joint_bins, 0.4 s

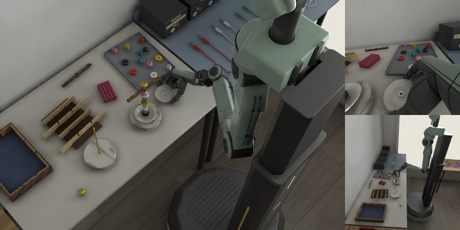R joints 36 -12 102 52 -70 -18, 475 -36 21, 16 67 -73, 97 -23 0, 56, tips 20 6 148, 19 110 150, 8 52 84, -13 48 74. Torso joints 666. Base. Camera -325 785 1726, 35 -38 -85, -71 -70 2

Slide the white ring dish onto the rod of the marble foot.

127 132 168 115 102 165 93 130 128 129 128 128 128 128 128 124 128 129 124 128 128 128 128
